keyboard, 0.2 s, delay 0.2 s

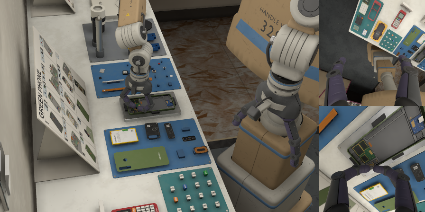R -13 1068 1092, -3 100 1, 92 3 -40, 5, tips 0 -12 130, 0 10 131. L 259 679 619, 0 100 0, -69 0 72, 126, tips 0 75 146, 0 -74 147. Base. Camera 1096, 4 69 72, 100 -6 0

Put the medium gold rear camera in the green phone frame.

R> e16 x5
